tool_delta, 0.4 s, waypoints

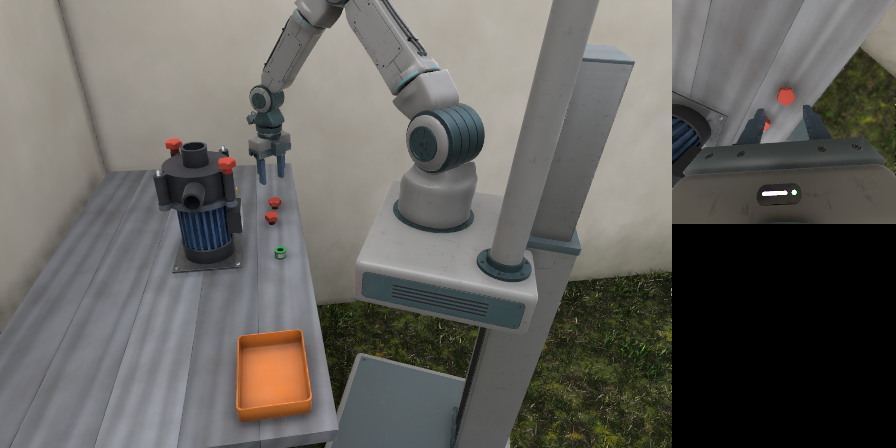R -171 538 1126, 0 100 0, 70 0 71, 54. Base. Camera 1401, 1 52 85, 100 -2 0

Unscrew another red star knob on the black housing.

R504462381500500591500 B500500500
